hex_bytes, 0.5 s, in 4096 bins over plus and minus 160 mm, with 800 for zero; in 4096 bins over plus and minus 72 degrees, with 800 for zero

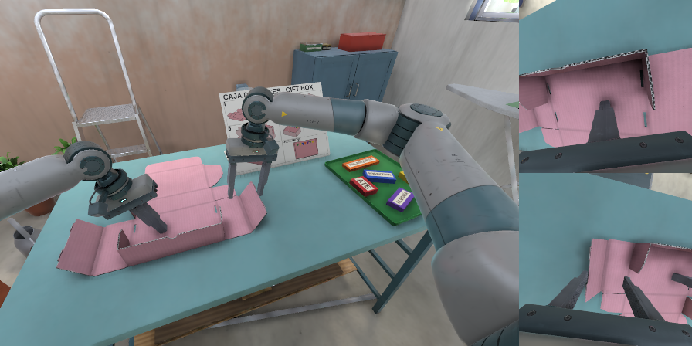R -42 439 487, -16 99 -5, -94 -16 -31, 79. L -277 500 407, 29 95 11, -90 31 -30, 0. Base. Head -21 37. Camera 1315, 0 60 80, 100 0 0

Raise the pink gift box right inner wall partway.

8039EC85B6B57FE8076838008057FF800800800FFF800806803800800
